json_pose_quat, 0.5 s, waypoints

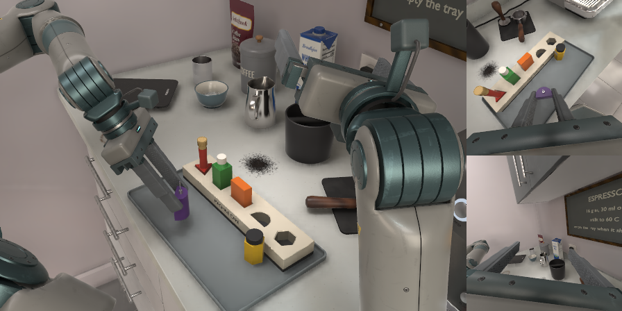R 527 -365 387, 76 65 -7, 61 -74 -29, 128. L 451 -120 74, 26 -43 -87, -85 -53 0, 39. Camera 17 -610 619, 63 52 -58, 62 -78 -1
{"right": {"position": [0.527, -0.365, 0.387], "rotation": [0.329, -0.716, -0.149, -0.597], "gripper": 0.128}, "left": {"position": [0.451, -0.120, 0.074], "rotation": [0.127, 0.846, -0.467, 0.225], "gripper": 0.039}}

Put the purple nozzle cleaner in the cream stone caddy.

{"left": {"position": [0.508, -0.222, 0.137], "rotation": [0.060, 0.942, -0.214, 0.252], "gripper": 0.000}}
